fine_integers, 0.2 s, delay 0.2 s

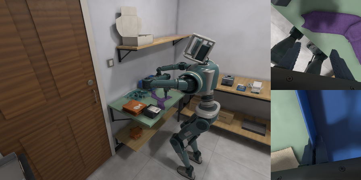R 629 -292 60, 5 -1 -100, 100 0 5, 3. L 308 91 142, 0 2 -100, 52 -86 -1, 61. Base. Camera -264 1176 806, 60 -67 -43, -76 -65 -7
62895,-29179,5957,21904,21931,511,270,30837,9126,14182,-30115,-8402,-63,6118,0,0,0

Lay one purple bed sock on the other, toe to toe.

62941,-29158,6041,21856,21884,603,0,33924,1908,18741,-30813,-5610,-64,11000,-21,6,1
